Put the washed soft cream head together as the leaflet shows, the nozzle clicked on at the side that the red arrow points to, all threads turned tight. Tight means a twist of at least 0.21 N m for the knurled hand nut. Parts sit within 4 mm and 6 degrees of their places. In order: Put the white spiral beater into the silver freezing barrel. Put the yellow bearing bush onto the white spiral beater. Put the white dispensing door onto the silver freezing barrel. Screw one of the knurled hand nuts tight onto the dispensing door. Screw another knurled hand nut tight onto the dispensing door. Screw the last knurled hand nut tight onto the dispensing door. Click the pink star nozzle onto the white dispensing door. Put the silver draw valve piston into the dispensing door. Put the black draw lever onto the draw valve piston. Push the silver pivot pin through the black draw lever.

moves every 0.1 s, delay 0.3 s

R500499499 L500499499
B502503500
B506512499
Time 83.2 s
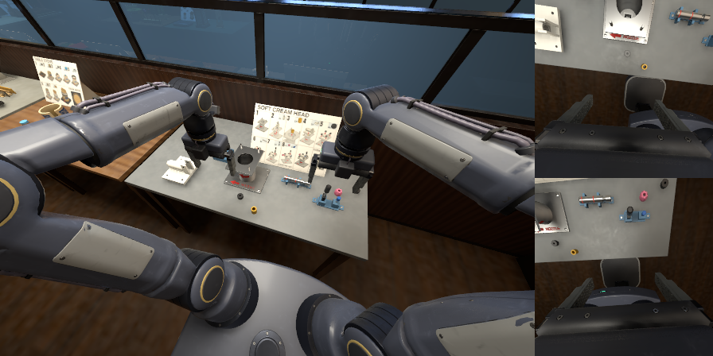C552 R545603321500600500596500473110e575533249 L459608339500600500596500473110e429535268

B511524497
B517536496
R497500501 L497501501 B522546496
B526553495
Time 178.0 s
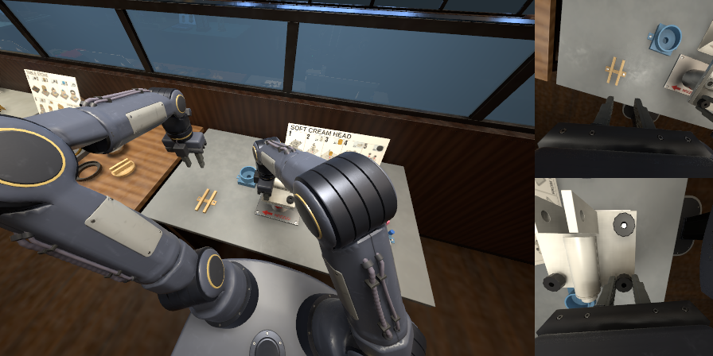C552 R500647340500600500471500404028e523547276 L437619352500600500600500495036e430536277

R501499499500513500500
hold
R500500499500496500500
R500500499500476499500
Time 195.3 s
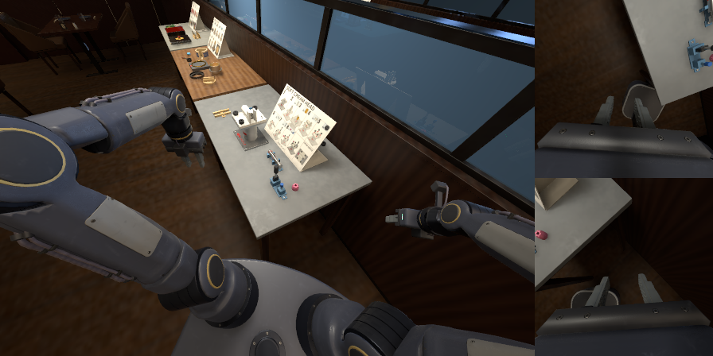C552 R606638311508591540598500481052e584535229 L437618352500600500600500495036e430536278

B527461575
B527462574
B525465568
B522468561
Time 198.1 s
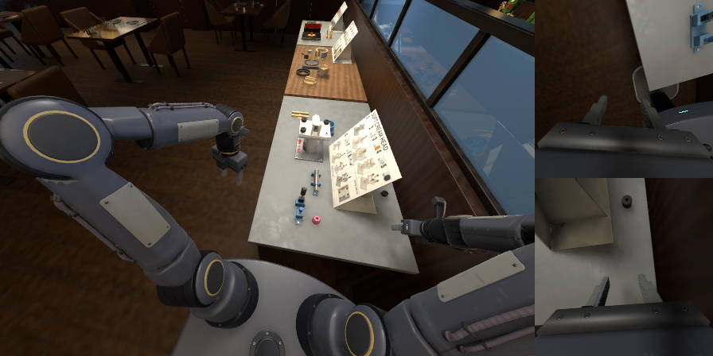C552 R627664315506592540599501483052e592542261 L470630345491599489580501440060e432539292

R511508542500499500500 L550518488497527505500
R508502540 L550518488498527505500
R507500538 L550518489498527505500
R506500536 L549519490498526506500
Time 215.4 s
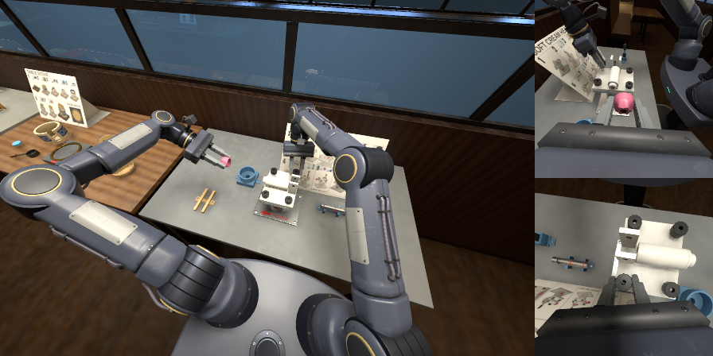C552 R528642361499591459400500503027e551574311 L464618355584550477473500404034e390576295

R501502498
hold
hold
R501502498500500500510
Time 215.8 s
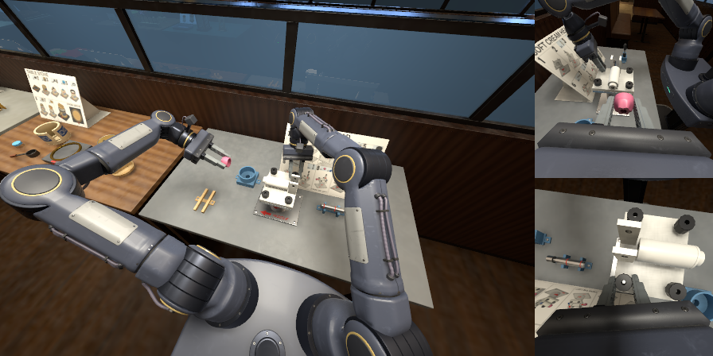C552 R528646361498591459400500503027e551575311 L464618355584550477473500404034e390576295

R501502498500500500508
hold
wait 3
R501498499504493500500
R501498499512480501500e496475486
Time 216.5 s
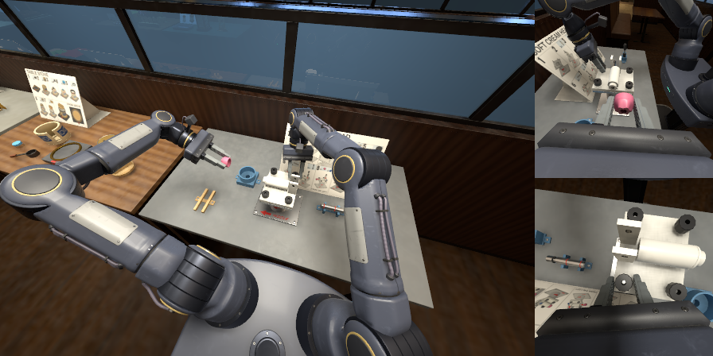C552 R528646361498591459400500503037e551576312 L464618355584550477473500404034e390576295

R501498499516473502500e510471483
R501499499517472503500e536482488
R502500500515474505500e554499496
R501498501513477506500e556511500
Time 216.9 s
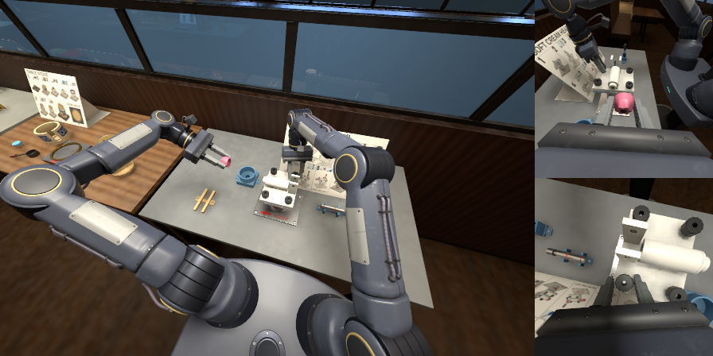C552 R528647361503594466400499490035e550571309 L464618355584550477473500404034e390576295

R500498500511480506500e553523504
R498499500510481506480e550536507
R499498500507487505500e536531505
hold
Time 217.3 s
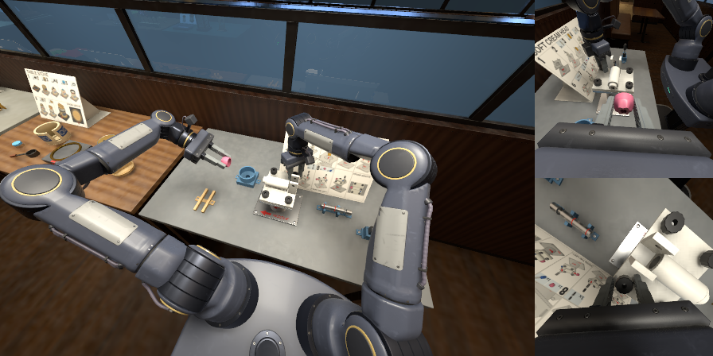C552 R528646362505599489412500453035e569568306 L464617355584550477473500404034e390576295

R500499499501499500500
R500499499
hold
hold
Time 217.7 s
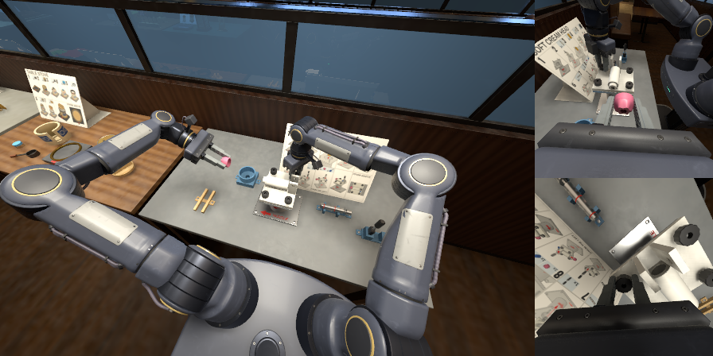C552 R528646362500600499422500438027e584578308 L464618355584550477473500404034e390576295

R500499499500525500500
R500499499500549500500e496493498
R500499499501560500500
R501499499501559500500
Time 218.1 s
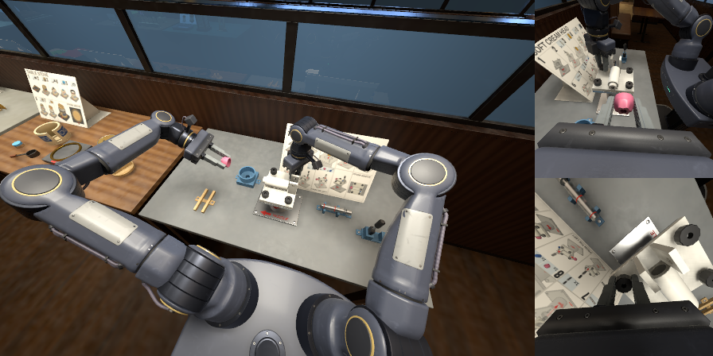C552 R528646362500600500420500440027e584578308 L464618355584550477473500404034e390576295

R501499499500560500500
R501499499500560500500e493492497
R501499499500560500500
R502499499500560499500
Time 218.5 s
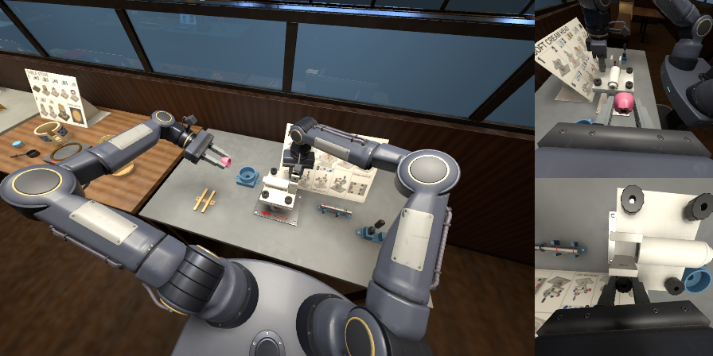C552 R528647362500600500405500532027e581573306 L464618355584550477473500404034e390576295

R502499499500560499500
R502499499500561500500
R502499499500561500500e491491497
R502499498500560499500
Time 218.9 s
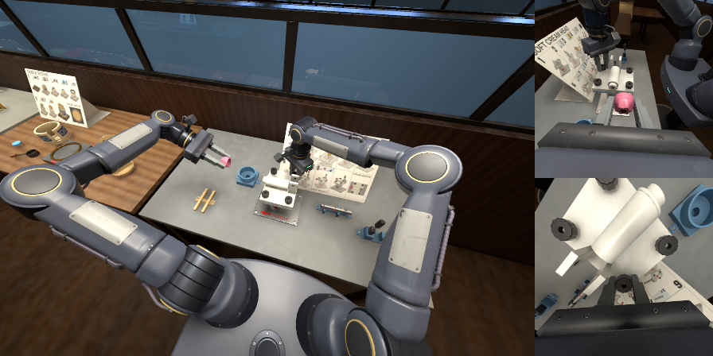C552 R528646362500600500453500588027e579569304 L464617355584550477473500404034e390576295

R502499498500561499500
R502499498499561500500
R502499498499560500500
R502499497500560500500e489492497
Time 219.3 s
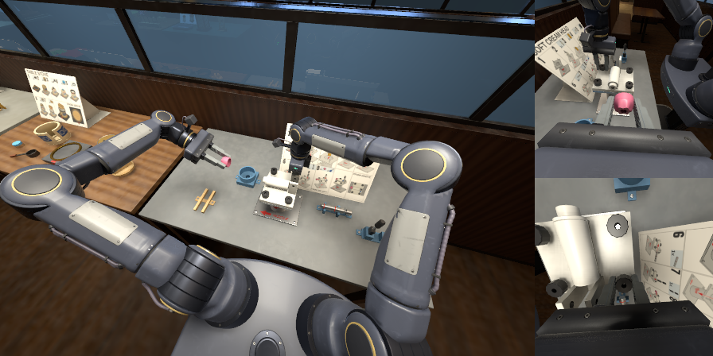C552 R528646362500600501539500592027e575565302 L464618355584550477473500404034e390576295

R501499498500560499500
R501499498499560500500
R501499498500560500500
R501499498500560500500
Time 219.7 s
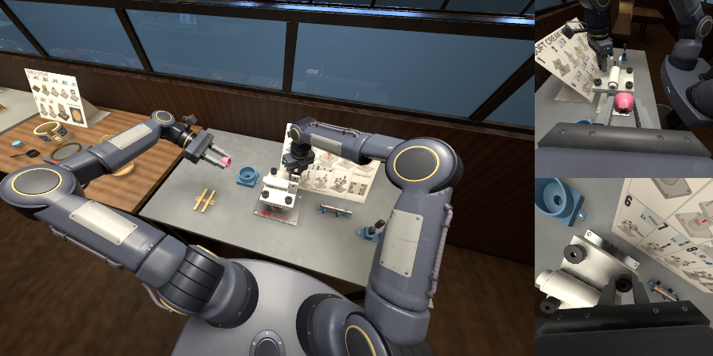C552 R528647362500600501596500528026e570561300 L464618355584550477473500404034e390576295

R501499498500561500500
R501499498500560500500
R501499498500561500500e486496497
R501499498500561500500
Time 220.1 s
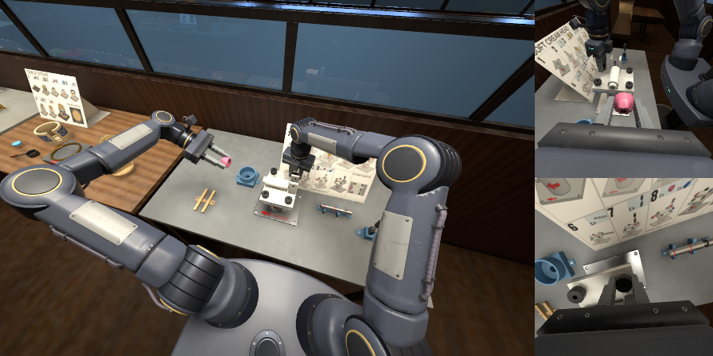C552 R528647362500600500583500445026e563557298 L464618355584550477473500404034e390576295

R501499498500560500500
R501499498500559500500
R501499498500560500500
R501499498500561500500
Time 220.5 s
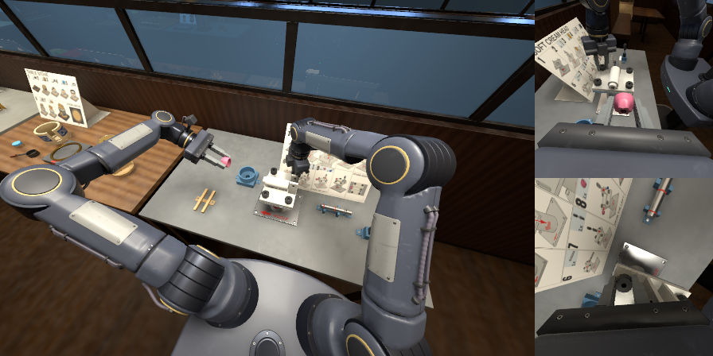C552 R528647362500600500509500400026e557555296 L464618355584550477473500404034e390576295

R501499498500560500500
R501499498500556500510e473500496
R501499499500535500509
hold
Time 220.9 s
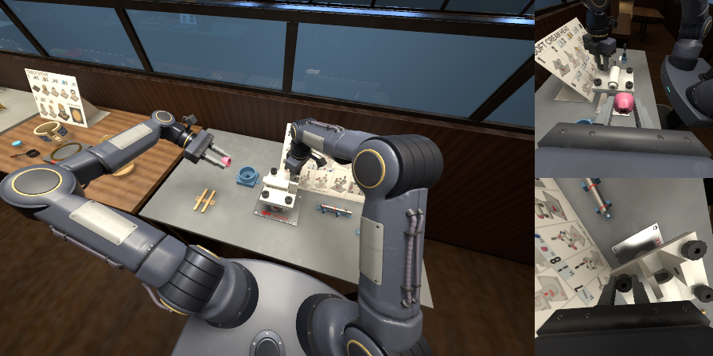C552 R528647362500600500429500429026e549553294 L464618355584550477473500404034e390576295

R501499499500502500500
R500499499500496500500e495501500
R500499499500475500500e495501500
R500499499500453500500
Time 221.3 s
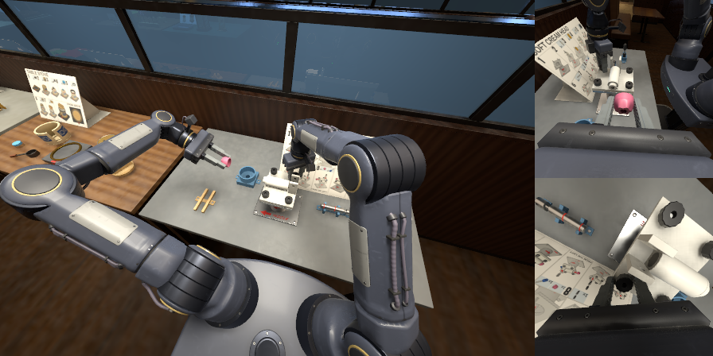C552 R528647362500600500406500465036e542553293 L464618355584550477473500404034e390576295

R501500499500443500500
R502499499500439500500
R501499498500439500500
R500499498500439500500
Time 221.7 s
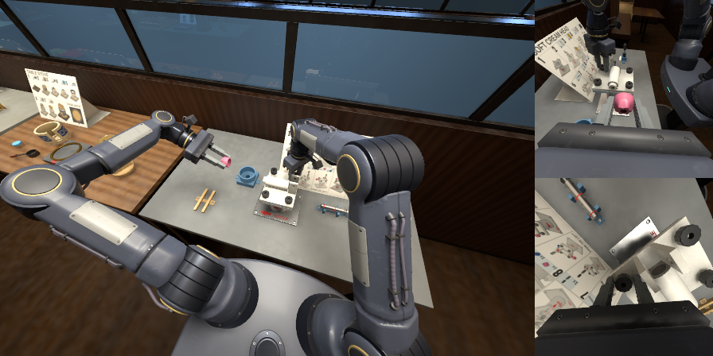C552 R528647362500600500431500428035e542553293 L464618355584550477473500404034e390576295

R500499499500440500500
R501499499500439500500
R501499499500439501500
R501500498500440501500
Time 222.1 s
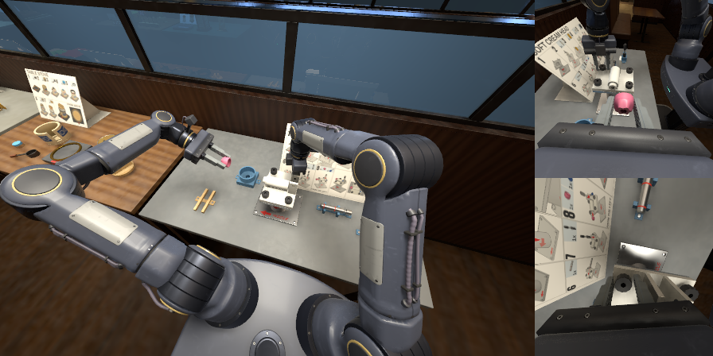C552 R528647362501600500522500403035e551554295 L464618355584550477473500404034e390576295

R501500499500440500500
R500500499500439500500
R500499499500439500500
R501499498500439500500e518509506
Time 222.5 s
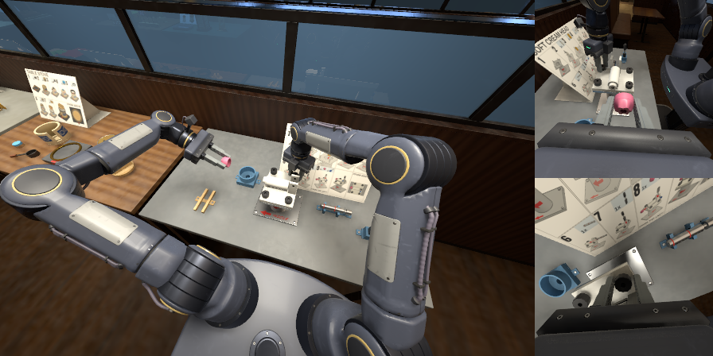C552 R528647362500600500584500445035e557555296 L464618355584550477473500404034e390576295

R501499498500440500500
R500500499500440500500
R500500499500440500500
R501499499500440500500
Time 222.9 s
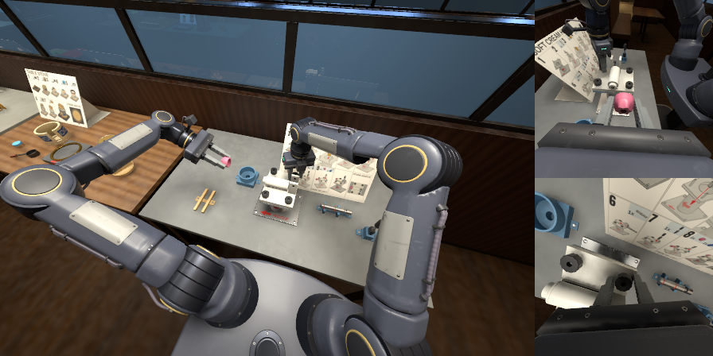C552 R528646362500600500595500530035e564557298 L464618355584550477473500404034e390576295

R501499499500439500500
R500499499500439500500
R500500499500439500500
R501500499500439500500
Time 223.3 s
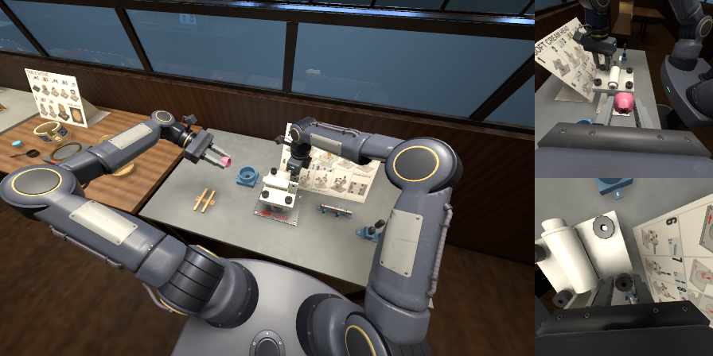C552 R528646362500600500538500592035e569561301 L464618355584550477473500404034e390576295

R501499498500441501500
R501499498500440501500e513513506
R501499499501439500500
R501500499501440500500
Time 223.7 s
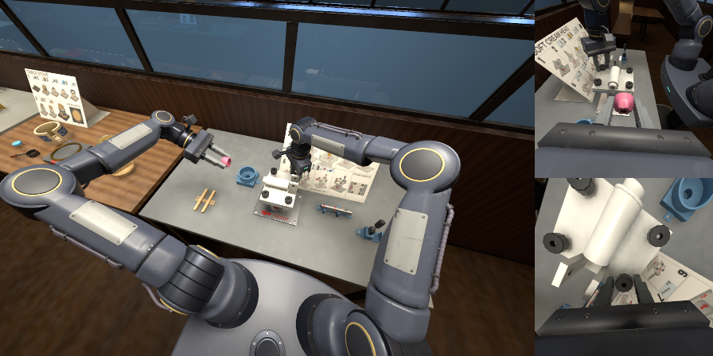C552 R528647362500600500453500588035e574565303 L464618355584550477473500404034e390576295

R500500499500440500500e509514506
R500500499500440500500e510518507
R500499499500445500500
R501499498500449500480e508515505
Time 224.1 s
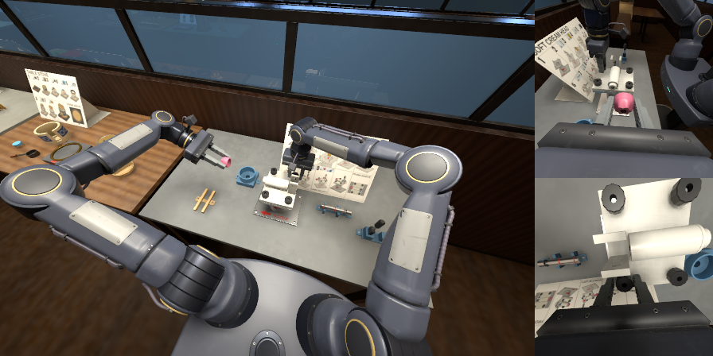C552 R528647362500600500400500508035e580571305 L464618355584550477473500404034e390576295

R501499498500463500500e508516506
R501500499500483500500
hold
hold
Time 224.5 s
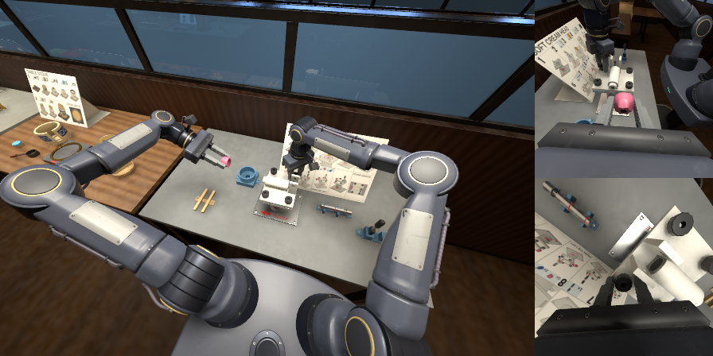C552 R528646362500600500417500444035e583576307 L464617355584550477473500404034e390576295

hold
hold
hold
R501499499500524500500
